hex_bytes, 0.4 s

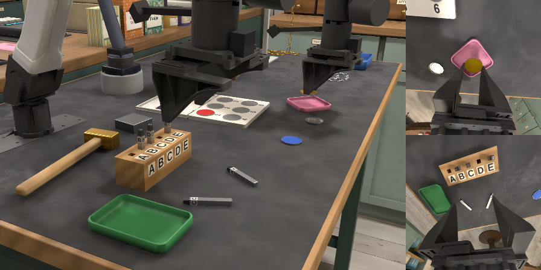R -25 189 573, -2 100 5, 53 -3 85, 75. L 233 260 919, 0 100 -1, 55 1 83, 35. Camera 1154, 0 38 93, 100 -1 0

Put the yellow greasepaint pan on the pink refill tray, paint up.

8017FF8008008008000007BB7D987E8197F07FD932
